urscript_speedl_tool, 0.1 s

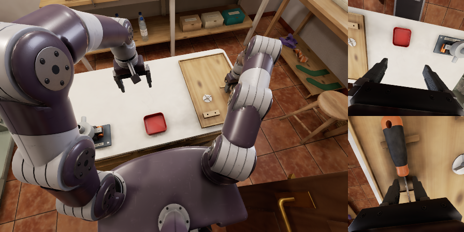R 329 755 561, 0 100 -1, -97 0 -24, 36. L -147 492 384, 0 100 0, -97 0 -23, 94. Base. Head -13 63. Camera 782, 0 89 45, 100 0 0

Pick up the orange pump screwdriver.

speedl(in_tool([-0.002, 0.000, 0.005, 0.00, 0.00, 0.00]), a=5) # right
rq_move(158) # right
speedl(in_tool([0.000, 0.000, 0.000, 0.00, 0.00, 0.00]), a=5) # left
rq_move(0) # left
set_base([0.000, 0.000, 0.00])
set_head([0.00, 0.00])
